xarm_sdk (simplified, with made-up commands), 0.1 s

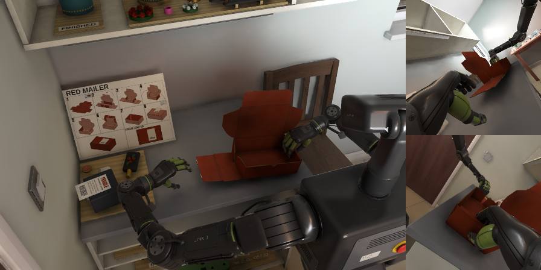R 497 -105 820, -2 37 -93, -8 93 37, 3, tips 16 41 122, 23 60 125, 4 58 125, -12 58 120, -28 57 109. L 489 350 855, 26 -68 -68, -23 64 -73, 64, tips 15 1 124, 21 -79 126, 4 -79 125, -12 -77 121, -27 -81 110. Base. Camera -335 487 1794, 72 -19 -66, -29 -96 -3
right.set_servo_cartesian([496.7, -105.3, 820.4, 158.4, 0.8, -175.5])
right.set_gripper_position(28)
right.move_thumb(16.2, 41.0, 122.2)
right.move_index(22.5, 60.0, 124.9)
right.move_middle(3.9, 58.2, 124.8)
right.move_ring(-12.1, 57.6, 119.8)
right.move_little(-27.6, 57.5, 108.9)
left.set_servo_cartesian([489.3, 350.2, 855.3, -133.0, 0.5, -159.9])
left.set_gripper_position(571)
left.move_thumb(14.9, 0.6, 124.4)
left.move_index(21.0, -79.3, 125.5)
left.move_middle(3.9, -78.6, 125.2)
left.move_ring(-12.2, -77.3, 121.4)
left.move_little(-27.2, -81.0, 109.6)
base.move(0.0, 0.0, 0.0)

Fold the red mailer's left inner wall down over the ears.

right.set_servo_cartesian([496.7, -107.8, 819.4, 150.9, 1.6, -171.7])
right.set_gripper_position(5)
right.move_thumb(16.3, 63.5, 111.4)
right.move_index(20.3, 40.4, 116.5)
right.move_middle(4.9, 50.2, 120.6)
right.move_ring(-11.7, 56.4, 119.5)
right.move_little(-27.6, 56.8, 109.3)
left.set_servo_cartesian([489.6, 350.1, 855.5, -133.2, 0.5, -159.8])
left.set_gripper_position(443)
left.move_thumb(14.8, -11.4, 124.4)
left.move_index(21.0, -74.3, 125.5)
left.move_middle(3.9, -73.6, 125.2)
left.move_ring(-12.2, -74.3, 121.4)
left.move_little(-27.2, -78.0, 109.6)
base.move(0.0, 0.2, 0.0)
